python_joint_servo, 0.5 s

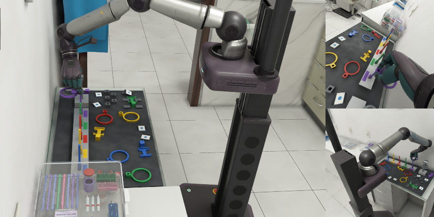R joints 7 79 -8 43 -139 -83 61, 625 -2 947, -18 -2 -98, -14 99 1, 4, tips 15 33 123, 16 59 124, 7 45 62, -10 43 56, -22 42 51. Torso joints 854. Base. Camera 403 1453 1812, -7 -84 -54, -100 2 9
arm.servo_j([0.117, 1.383, -0.146, 0.756, -2.427, -1.457, 1.063])
arm.gripper.move(0.004)
arm.move_thumb(0.015, 0.033, 0.123)
arm.move_index(0.016, 0.059, 0.124)
arm.move_middle(0.007, 0.045, 0.062)
arm.move_ring(-0.010, 0.043, 0.056)
arm.move_little(-0.022, 0.042, 0.051)
torso.move(0.854)
base.move(0.000, 0.000, 0.000)

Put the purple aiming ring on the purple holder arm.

arm.servo_j([0.120, 1.444, -0.148, 0.711, -2.421, -1.443, 1.057])
arm.gripper.move(0.000)
arm.move_thumb(0.016, 0.046, 0.119)
arm.move_index(0.018, 0.046, 0.120)
arm.move_middle(0.007, 0.045, 0.063)
arm.move_little(-0.021, 0.042, 0.051)
